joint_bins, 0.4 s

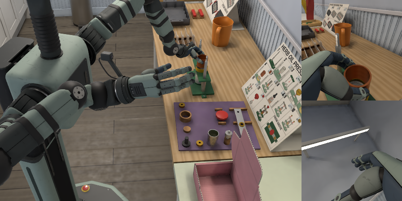R joints 143 61 73 141 36 62 30, 475 -134 604, 70 70 11, 61 -67 42, 81, tips 13 -10 103, 18 89 104, 3 90 105, -11 90 102. L joints 134 49 -25 102 3 43 55, 457 613 151, 77 6 -64, 9 -100 0, 45, tips 13 -9 105, 20 -67 105, 5 -67 105, -8 -36 47. Torso joints 786. Base. Camera 584 -730 1032, -21 73 -65, 96 27 -1

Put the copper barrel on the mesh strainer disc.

128 128 128 128 128 128 128 255 128 128 128 128 128 128 128 128 128 128 128 128 126 128 131 125 132 123 129 97 128 128 128 128 128 128 128 128 128 128 128 128 128 128 128 128
